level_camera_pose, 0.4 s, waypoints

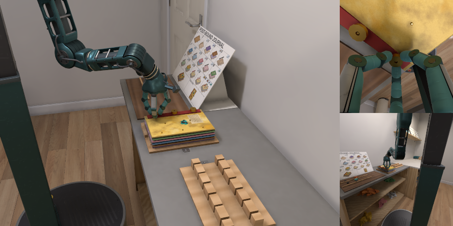R -55 555 988, -1 100 0, -89 -1 -45, 18, tips 0 -17 152, 14 8 152, -16 9 153. Base. Camera 630, 0 49 87, 100 0 0
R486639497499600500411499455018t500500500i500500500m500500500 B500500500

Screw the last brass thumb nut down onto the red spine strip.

R486639497500600500400500507024t500496501i503502500m497501500
